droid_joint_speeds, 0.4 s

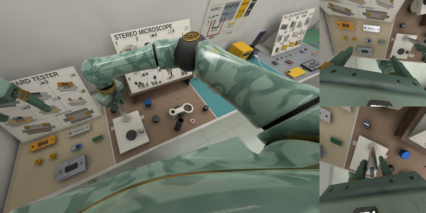R joints 93 -7 -102 71 118 -93 61, 452 96 166, 0 0 -100, 71 -71 0, 36. L joints 104 73 -88 119 135 -118 87, 404 346 309, 2 0 -100, 1 -100 0, 110. Torso joints 337. Base. Camera 133 -19 606, 50 -15 -85, -28 -96 0

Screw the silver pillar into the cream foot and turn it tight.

[-0.14, 0.02, 0.18, -0.01, -0.11, -0.19, -1.27, 0.67, 0.00, 0.00, 0.00, 0.00, 0.00, 0.00, 0.00, 0.00, 0.000, 0.000, 0.000, 0.000]
